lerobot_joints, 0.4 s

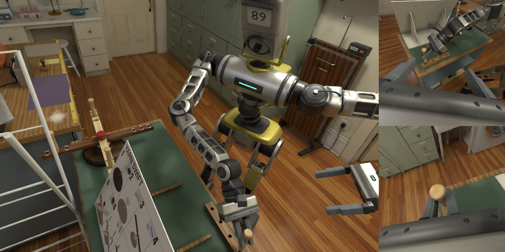R joints 73 -11 -90 62 -125 39 25, 511 254 111, 40 64 -66, 85 -53 0, 17. L joints 60 110 -64 109 -22 63 -85, 351 365 285, 41 -77 -49, -90 -43 -7, 110. Torso joints 407. Base. Camera 873 288 783, -63 -45 -63, -62 79 5
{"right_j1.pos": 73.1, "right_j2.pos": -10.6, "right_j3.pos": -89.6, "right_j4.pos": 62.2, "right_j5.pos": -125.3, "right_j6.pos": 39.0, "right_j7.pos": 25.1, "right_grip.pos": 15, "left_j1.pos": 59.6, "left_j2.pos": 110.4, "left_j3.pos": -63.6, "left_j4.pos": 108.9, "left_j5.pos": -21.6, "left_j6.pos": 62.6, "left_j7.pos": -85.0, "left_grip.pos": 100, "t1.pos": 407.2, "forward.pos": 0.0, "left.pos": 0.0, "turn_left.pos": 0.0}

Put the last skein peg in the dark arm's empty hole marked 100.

{"right_j1.pos": 76.9, "right_j2.pos": 1.8, "right_j3.pos": -89.2, "right_j4.pos": 80.8, "right_j5.pos": -127.5, "right_j6.pos": 44.2, "right_j7.pos": 33.1, "right_grip.pos": 0, "left_j1.pos": 59.6, "left_j2.pos": 110.5, "left_j3.pos": -63.5, "left_j4.pos": 109.0, "left_j5.pos": -21.6, "left_j6.pos": 62.6, "left_j7.pos": -84.9, "left_grip.pos": 100, "t1.pos": 406.9, "forward.pos": 0.0, "left.pos": 0.0, "turn_left.pos": 0.0}
